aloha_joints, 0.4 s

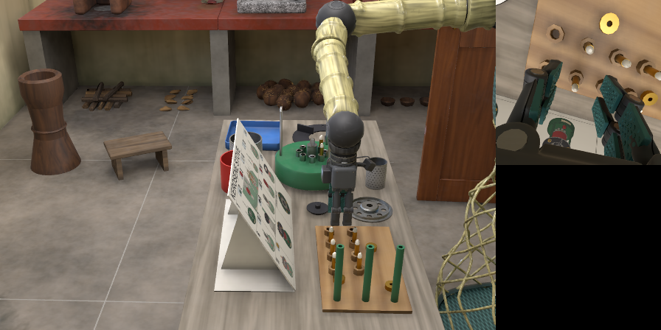R joints 88 11 74 90 88 75 91, 703 163 112, 0 -1 -100, 18 98 -1, 50. Torso joints 734. Camera 1158 1412 943, -16 -87 -47, -98 19 -2
[1.540, 0.186, 1.298, 1.576, 1.534, 1.300, 1.582, 0.45, 0.734]

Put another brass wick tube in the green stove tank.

[1.532, 0.184, 1.292, 1.572, 1.524, 1.288, 1.583, 0.45, 0.734]
